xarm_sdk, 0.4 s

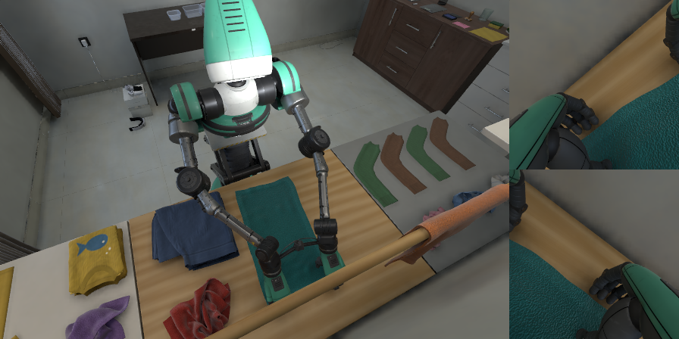R 720 -114 818, -3 1 -100, 100 -4 -3, 50, tips 15 14 124, 21 79 126, 4 79 125, -13 80 122, -27 82 109. L 729 56 820, -3 -1 -100, -100 4 3, 51, tips 15 -14 125, 21 -80 125, 4 -80 126, -13 -80 122, -27 -82 109. Base. Camera 831 -265 1738, -55 25 -80, 40 92 1
right.set_servo_cartesian([720.1, -114.2, 818.2, -178.1, -0.3, 87.4])
right.set_gripper_position(446)
right.move_thumb(15.0, 13.9, 124.3)
right.move_index(21.0, 79.1, 125.6)
right.move_middle(4.1, 79.4, 125.0)
right.move_ring(-12.8, 79.6, 121.6)
right.move_little(-27.4, 81.8, 109.1)
left.set_servo_cartesian([729.4, 56.0, 820.0, 178.4, -0.4, -92.5])
left.set_gripper_position(450)
left.move_thumb(15.1, -13.8, 124.6)
left.move_index(20.9, -79.6, 125.1)
left.move_middle(4.3, -79.5, 125.8)
left.move_ring(-12.7, -79.7, 121.8)
left.move_little(-27.4, -81.7, 109.3)
base.move(0.0, 0.0, 0.0)

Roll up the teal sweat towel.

right.set_servo_cartesian([719.7, -113.5, 813.0, -178.1, -0.2, 87.5])
right.set_gripper_position(448)
right.move_thumb(15.2, 13.7, 124.4)
right.move_middle(4.1, 79.5, 125.0)
right.move_little(-27.3, 81.9, 109.1)
left.set_servo_cartesian([728.7, 56.4, 814.7, 178.4, -0.4, -92.5])
left.move_thumb(15.2, -13.8, 124.6)
left.move_index(20.9, -79.5, 125.8)
left.move_ring(-12.9, -79.7, 121.2)
left.move_little(-27.3, -81.3, 109.5)
